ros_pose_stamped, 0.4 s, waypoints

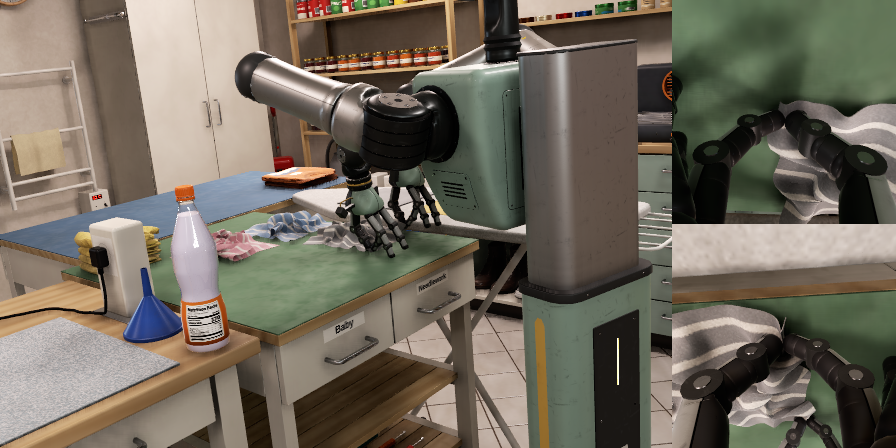R 564 -134 897, -3 14 -99, -96 -26 0, 0, tips 0 -10 145, 23 84 142, 0 7 147, -23 84 142. L 501 21 879, 5 -13 -99, 97 26 1, 0, tips 0 10 145, 23 -78 145, 0 -7 147, -23 -83 143. Base. Camera -897 942 1347, 84 -50 -24, -53 -84 -10
right_pose: {position: {x: 0.5640, y: -0.1341, z: 0.8971}, orientation: {x: -0.793, y: 0.605, z: 0.055, w: 0.044}}
right_gripper: {position: 0.0000}
right_thumb: {thumb_x: 0.0000, thumb_y: -0.0104, thumb_z: 0.1454}
right_index: {index_x: 0.0230, index_y: 0.0841, index_z: 0.1419}
right_middle: {middle_x: 0.0000, middle_y: 0.0067, middle_z: 0.1474}
right_ring: {ring_x: -0.0230, ring_y: 0.0845, ring_z: 0.1422}
left_pose: {position: {x: 0.5012, y: 0.0207, z: 0.8789}, orientation: {x: 0.607, y: 0.792, z: -0.037, w: 0.060}}
left_gripper: {position: 0.0000}
left_thumb: {thumb_x: 0.0000, thumb_y: 0.0100, thumb_z: 0.1453}
left_index: {index_x: 0.0230, index_y: -0.0783, index_z: 0.1450}
left_middle: {middle_x: 0.0000, middle_y: -0.0071, middle_z: 0.1472}
left_ring: {ring_x: -0.0230, ring_y: -0.0834, ring_z: 0.1430}
base: {forward: 0.0000, left: 0.0000, turn_left: 0.000}

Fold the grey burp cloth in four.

right_pose: {position: {x: 0.5643, y: -0.1341, z: 0.8968}, orientation: {x: -0.793, y: 0.605, z: 0.055, w: 0.044}}
right_thumb: {thumb_x: 0.0000, thumb_y: -0.0042, thumb_z: 0.1431}
right_index: {index_x: 0.0230, index_y: 0.0847, index_z: 0.1418}
right_middle: {middle_x: 0.0000, middle_y: -0.0023, middle_z: 0.1432}
right_ring: {ring_x: -0.0230, ring_y: 0.0844, ring_z: 0.1423}
left_pose: {position: {x: 0.5003, y: 0.0210, z: 0.8776}, orientation: {x: 0.607, y: 0.791, z: -0.037, w: 0.059}}
left_thumb: {thumb_x: 0.0000, thumb_y: -0.0031, thumb_z: 0.1395}
left_index: {index_x: 0.0230, index_y: -0.0784, index_z: 0.1451}
left_middle: {middle_x: 0.0000, middle_y: 0.0117, middle_z: 0.1379}
left_ring: {ring_x: -0.0230, ring_y: -0.0785, ring_z: 0.1452}
base: {forward: 0.0000, left: -0.0001, turn_left: 0.000}
